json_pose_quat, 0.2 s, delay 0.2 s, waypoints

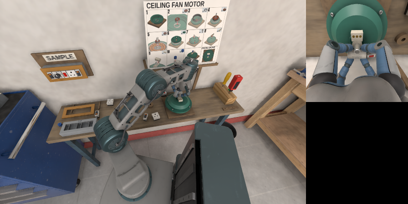R -93 -559 120, 8 -21 -97, 90 -40 16, 36, tips 0 -28 156, 28 0 156, 0 28 156, -28 0 156. Base. Head -78 48. Camera -43 85 702, 14 -66 -74, -98 -21 0
{"arm": {"position": [-0.093, -0.559, 0.120], "rotation": [0.110, 0.836, 0.536, -0.023], "gripper": 0.036, "thumb": [0.000, -0.028, 0.156], "index": [0.028, 0.000, 0.156], "middle": [0.000, 0.028, 0.156], "ring": [-0.028, 0.000, 0.156]}, "base": [0.000, 0.000, 0.000], "head": [-1.360, 0.831]}

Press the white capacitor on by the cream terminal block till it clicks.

{"arm": {"position": [-0.092, -0.559, 0.111], "rotation": [0.111, 0.833, 0.542, -0.024], "gripper": 0.022, "thumb": [0.000, -0.009, 0.147], "index": [0.001, -0.003, 0.141], "middle": [0.000, 0.001, 0.142], "ring": [0.000, -0.002, 0.141]}, "base": [0.000, 0.000, -0.001], "head": [-1.358, 0.831]}
